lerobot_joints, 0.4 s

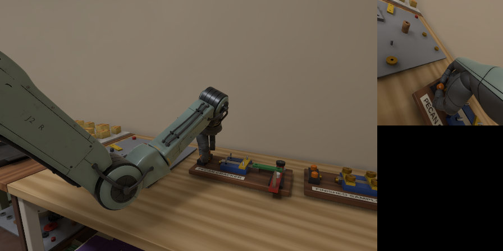R joints 22 32 89 27 -94 -43, 701 -139 40, 2 -3 -100, 87 49 0, 11, tips 22 35 129, 23 78 130, 8 53 88, -13 48 79. Torso joints 577. Base. Camera -17 -432 362, 87 43 -24, 44 -90 0
{"j1.pos": 21.8, "j2.pos": 31.9, "j3.pos": 89.1, "j4.pos": 26.7, "j5.pos": -93.8, "j6.pos": -43.3, "grip.pos": 10, "thumb_x.pos": 22.2, "thumb_y.pos": 35.0, "thumb_z.pos": 128.6, "index_x.pos": 23.3, "index_y.pos": 77.6, "index_z.pos": 130.4, "middle_x.pos": 8.3, "middle_y.pos": 52.8, "middle_z.pos": 88.2, "ring_x.pos": -13.4, "ring_y.pos": 48.3, "ring_z.pos": 78.6, "t1.pos": 577.2, "forward.pos": 0.0, "left.pos": 0.0, "turn_left.pos": 0.0}

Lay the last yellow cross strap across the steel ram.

{"j1.pos": 21.8, "j2.pos": 32.7, "j3.pos": 90.4, "j4.pos": 26.8, "j5.pos": -95.7, "j6.pos": -42.3, "grip.pos": 10, "thumb_x.pos": 22.4, "thumb_y.pos": 35.2, "thumb_z.pos": 128.6, "index_x.pos": 23.2, "index_y.pos": 77.6, "index_z.pos": 130.3, "middle_x.pos": 8.3, "middle_y.pos": 52.3, "middle_z.pos": 89.6, "ring_x.pos": -13.4, "ring_y.pos": 48.4, "ring_z.pos": 79.4, "t1.pos": 577.3, "forward.pos": 0.0, "left.pos": 0.0, "turn_left.pos": 0.0}
